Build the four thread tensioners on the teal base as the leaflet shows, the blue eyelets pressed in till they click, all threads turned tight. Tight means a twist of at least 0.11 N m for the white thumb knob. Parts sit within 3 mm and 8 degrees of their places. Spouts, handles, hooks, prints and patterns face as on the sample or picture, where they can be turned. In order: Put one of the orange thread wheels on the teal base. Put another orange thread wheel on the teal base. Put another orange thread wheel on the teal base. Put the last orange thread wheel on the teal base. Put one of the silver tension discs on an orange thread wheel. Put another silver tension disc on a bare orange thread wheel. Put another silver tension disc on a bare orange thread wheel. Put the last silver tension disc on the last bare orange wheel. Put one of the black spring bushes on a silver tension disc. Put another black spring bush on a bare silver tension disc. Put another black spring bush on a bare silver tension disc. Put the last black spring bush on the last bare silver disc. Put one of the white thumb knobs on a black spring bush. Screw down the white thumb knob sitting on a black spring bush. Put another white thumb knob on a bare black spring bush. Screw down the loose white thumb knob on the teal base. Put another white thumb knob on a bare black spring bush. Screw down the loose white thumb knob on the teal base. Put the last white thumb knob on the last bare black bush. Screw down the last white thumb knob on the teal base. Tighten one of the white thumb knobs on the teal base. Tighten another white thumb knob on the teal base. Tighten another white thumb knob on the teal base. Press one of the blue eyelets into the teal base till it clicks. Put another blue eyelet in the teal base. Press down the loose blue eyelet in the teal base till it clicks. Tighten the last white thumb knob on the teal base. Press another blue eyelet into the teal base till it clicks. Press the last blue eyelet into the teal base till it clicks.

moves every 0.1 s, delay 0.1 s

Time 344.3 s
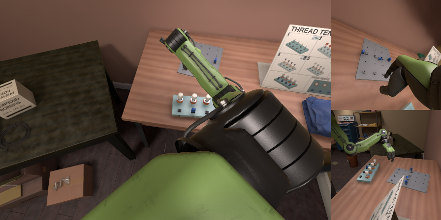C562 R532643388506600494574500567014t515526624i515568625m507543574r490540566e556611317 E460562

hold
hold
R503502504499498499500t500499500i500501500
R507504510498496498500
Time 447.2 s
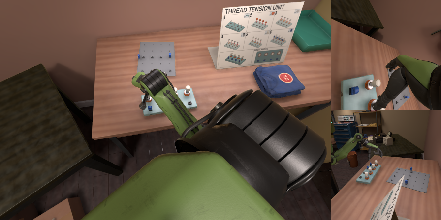C562 R481642351521594528421500562096t515488623i523606624m506606625r490541566e537632282 E460562

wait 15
Rt500510501i500492501m500494500
R500501500t500517501i500485501m500488500
Rt500515501i500487501m500488500
R500501500t500513500i500489500m500488500
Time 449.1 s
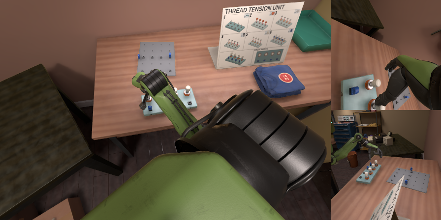C562 R481643351521594528421500562076t515503624i523592626m506595625r490541566e537632281 E460562

R500501500t500514500i500489500m500488500
R499501500t500514500i500490500m500488500
R499501500t500512500i500489500m500488500
R500501500t500510500i500489500m500488500
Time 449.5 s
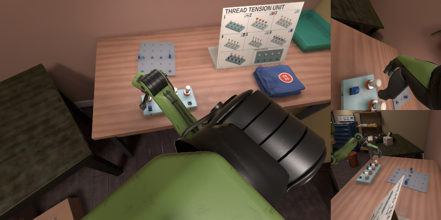C562 R481643351521594528421500562047t515518624i523579626m506581625r490541566e537632281 E460562

R500501500i500489500m500488500
R500501500t500502499i500498499m500498499
R500501500t500501500i500497500m500498500
R500502500t500501500i500497500m500498500
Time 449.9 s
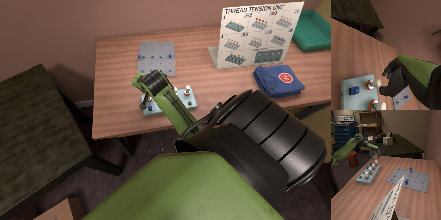C562 R481643351521594528421500562033t515524624i523571625m506572625r490541566e537632281 E460562

R500502500500499499500t500505499i500494499m500495499r500500498
Rt500501500i500499500m500499500r500499500
R500500500500500500500m500499500r500500501
R500501500m500500501
hold
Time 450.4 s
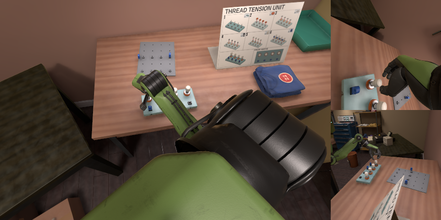C562 R481644351522594528421500561028t515526624i523568625m506569625r490540566e538632281 E460562

R500501500
R500501500
hold
R500501500
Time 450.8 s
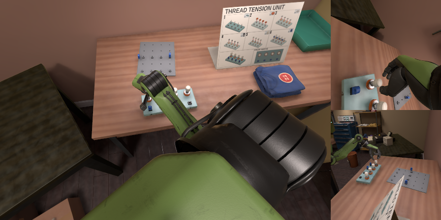C562 R481645351522594528421500561028t515525624i523568626m506569626r490540566e538632281 E460562

R500502500
R500506499
R500509499500499500500
R499511500
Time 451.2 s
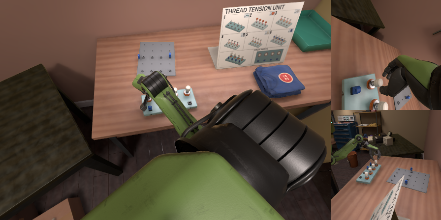C562 R481647351521594528421500561028t515525624i523568626m506569626r490540566e539633280 E460562

R499510500
R500508500
R500506500
hold
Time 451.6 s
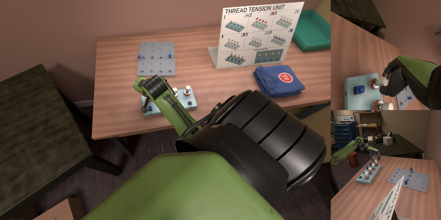C562 R481650351521594528420500561028t515525624i523568626m506569626r490540566e539633278 E460562

hold
hold
Rt500505500i500494500m500495500
hold
Ri500494500m500494500
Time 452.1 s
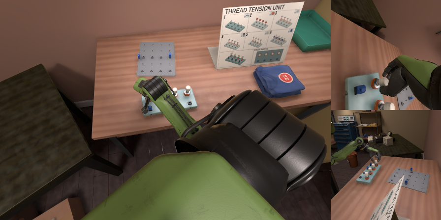C562 R481651351521594528420500560023t515527624i523565626m506566626r490540566e539633278 E460562

Rt500499500i500499500m500494500
Rm500494500
Rt501509498i499494498m500496498r500500499
Rt503527491i498486495m499490494r500500497
Rt504535486i498482494m499486492
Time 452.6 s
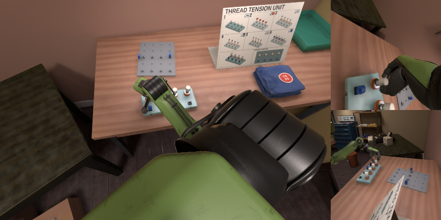C562 R481651351521594528420500560019t515528624i523562625m506561626r490541566e539633278 E460562

Rr500500497
Rt504533486i497482493m500485493r500500497
Rt504533485i496482493m500485492r500500497
Rt504534484m500484492r500500497
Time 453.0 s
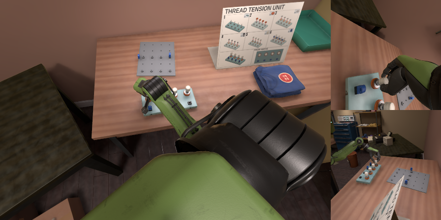C562 R481651351521594528420500561016t515530624i525561626m506561625r490541562e539633278 E460562

R500500500499502501500t504535484i496481493r500500497
R500500501496508503500t505539481i495479491m499482490
R500500502493512505500t506542478i495477490m498479489r500501497
R500500502493514506500t506543476i496476489
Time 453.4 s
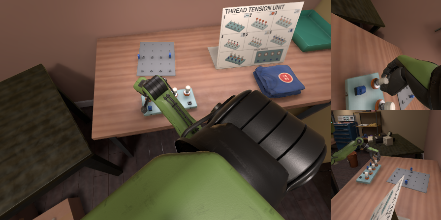C562 R481651351520595522425500566016t514531624i523562626m507561625r490541558e539632280 E460562

R501500502494514507500
R501500501494514507500t509544476m497479489r500501499
R502499502494514507500
R503499502495514507500
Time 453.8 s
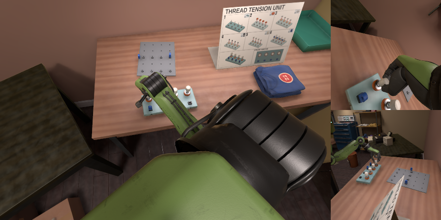C562 R481651351513599510441500580016t509530624i519561625m506561625r490542556e539632282 E460562

R505499503496515507500t515544475i501478490r500501500
R506499502496515508500
R506500502496515508500t518545476
R505500502496515508500
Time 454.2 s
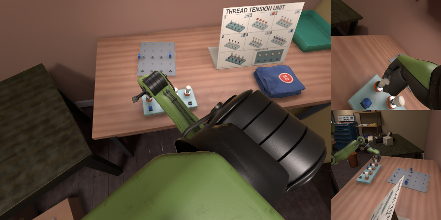C562 R481651351504600503456499590015t506531623i521559625m506561625r490543556e540632283 E460562

R505500501496515508500
R505500501497514509500t520544476
R505501501497514509500
R505501500497514510500t523543476m499478489
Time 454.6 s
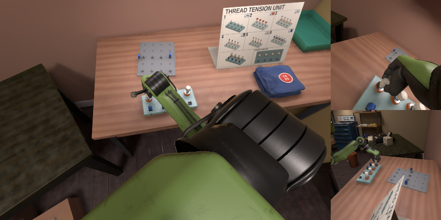C562 R481651351491600498476499597013t504532623i521559625m506561625r490543556e543631283 E460562

R505501500498514510500
R505501500498513511500
R504501499499511509500t525543475m498477488
hold
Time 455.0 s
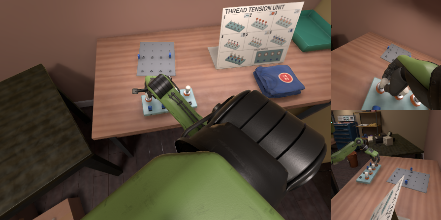C562 R481651352474597500496499600012t504533622i521560625m507561625r490543556e547631280 E460562

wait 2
Rt515523492i500488495m499488494
Rt500499500i500499500m500499500
R501501500t500498500i499501500m500501500
Rt500497500i499502500m500503500
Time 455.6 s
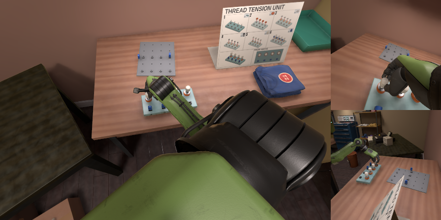C562 R482651351472596500499500600014t504532622i523562625m506563625r490543556e548631280 E460562

Rt501497500i499503500m500503500
Rt504492501i500508500m500508500r500499502
Rt508492502i501509500m500505500r500498506
Rt508495502i501505500r500497507
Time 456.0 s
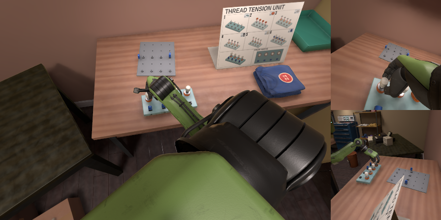C562 R482651351472596500499500600027t506526622i522568626m506568625r490542557e548631280 E460562

Rt506499501i501500500r500498506
Rt504500501i501498500r500499504
hold
R500500500r500500502
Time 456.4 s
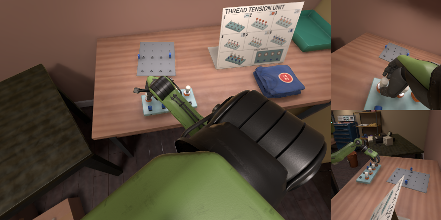C562 R482651352472596500499500600031t514523624i523570626m506570625r490540565e548631280 E460562

R500497500
R500492500500501500500
R505485502500503499500
R515480507500505495500
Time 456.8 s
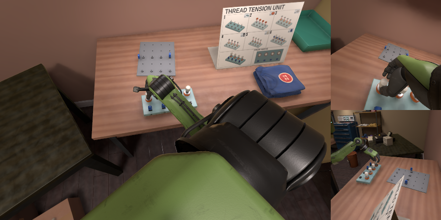C562 R482648352472596500501500600031t514523625i524570626m506570625r490540566e548631281 E460562

R526482512499507491500
R534491517499509489500
R534498517499508489500
R530499515499507491500
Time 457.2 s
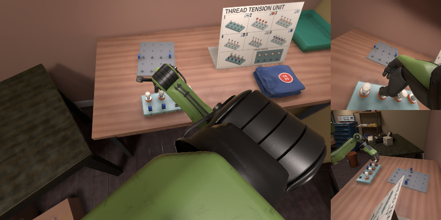C562 R495643357485599502512500599031t514523625i524570626m506570625r490540566e552627290 E460562

R523499511499506493500
R515499507499504495500
R508499504500502497500
R504500502500501499500
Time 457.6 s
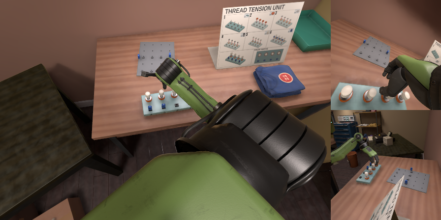C562 R504643361494600501519500598031t514523625i524570626m506570625r490540566e557623296 E460562

hold
hold
hold
R500498500
R500494500e500494500
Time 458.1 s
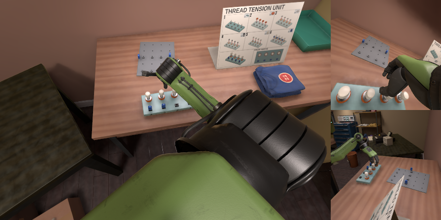C562 R504642362495600501520500598031t514523625i524570626m506570625r490540566e558623296 E460562

R499487500e500487500
R499481500e500481500
R500477499e500479501
R500474499e499478502
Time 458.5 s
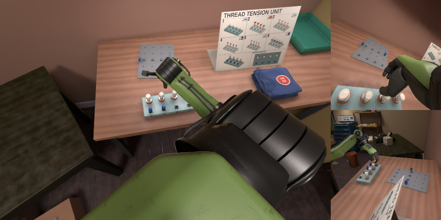C562 R504642362494600501520500598031t514523625i524570626m506570625r490540566e557623297 E460562

R500474500e499478502
R500476501e500478501
R501478500e500478500
R501478500e500478500
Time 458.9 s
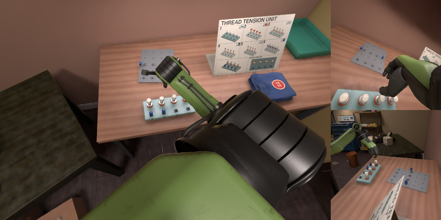C562 R504641362495600501520500598031t514523625i524570626m506570625r490540566e557623297 E460562

R500478500e500478500
R500478500e500478500
R500477500e500478500
R500478500e500478500
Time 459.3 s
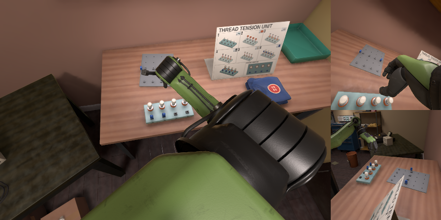C562 R504641362495600501520500598031t514523625i524570626m506570625r490540566e557624297 E460562

R500478500e500478500
R500481500e501479499
R500485500e502481498
R500492500e501489498
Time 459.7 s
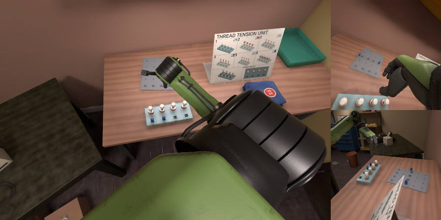C562 R504642362494600501520500598031t514523625i524570626m506570625r490540566e557623297 E460562

hold
hold
B500500499
B500500495
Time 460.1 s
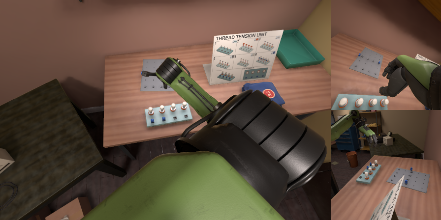C562 R504643362494600501520500598031t514523625i524570626m506570625r490540566e557623296 E460562

R500499499 B500500486
B500500476
R501500500 B500500466
R501500500 B500500457
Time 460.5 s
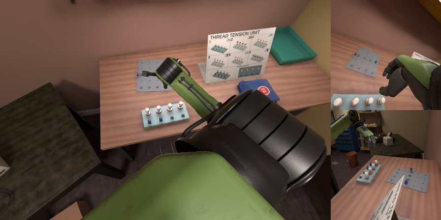C562 R504643362494600501520500598031t514523625i524570626m506570625r490540566e558623296 E460562

R501500500 B500500448
B500500442
B500500436
B500500430
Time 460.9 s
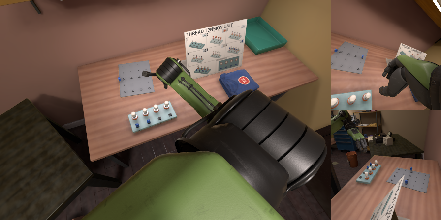C562 R504643362495600501520500598031t514523625i524570626m506570625r490540566e558623296 E460562

R501500499 B500500425
B500500423
B500500421
R500499500 B500500419
